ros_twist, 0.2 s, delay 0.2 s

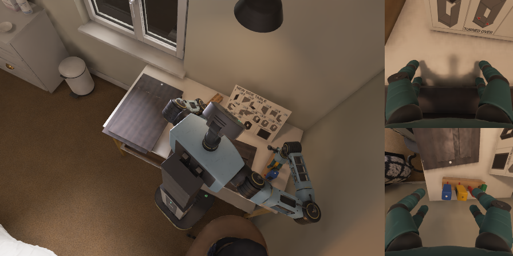R 390 -270 1105, 0 0 -100, 96 30 0, 85, tips 19 -50 131, 19 50 131, -19 50 131, -19 -51 131. L 460 123 769, 42 20 -88, 42 -91 0, 109, tips 19 63 131, 19 -63 131, -19 -63 131, -19 63 131. Base. Camera -310 -150 2448, 33 23 -91, 71 -70 8

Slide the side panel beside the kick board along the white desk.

right_twist: {linear: {x: 0.000, y: 0.000, z: 0.000}, angular: {x: 0.00, y: 0.00, z: 0.00}}
right_gripper: {position: 0.084}
right_thumb: {thumb_x: 0.000, thumb_y: 0.000, thumb_z: 0.000}
right_index: {index_x: 0.000, index_y: 0.000, index_z: 0.000}
right_middle: {middle_x: 0.000, middle_y: 0.000, middle_z: 0.000}
right_ring: {ring_x: 0.000, ring_y: 0.000, ring_z: 0.000}
left_twist: {linear: {x: -0.001, y: 0.000, z: -0.009}, angular: {x: 0.00, y: 0.00, z: 0.00}}
left_gripper: {position: 0.110}
left_thumb: {thumb_x: 0.000, thumb_y: 0.000, thumb_z: 0.000}
left_index: {index_x: 0.000, index_y: 0.000, index_z: 0.000}
left_middle: {middle_x: 0.000, middle_y: 0.000, middle_z: 0.000}
left_ring: {ring_x: 0.000, ring_y: 0.000, ring_z: 0.000}
cmd_vel: {linear: {x: 0.000, y: 0.000}, angular: {z: 0.00}}
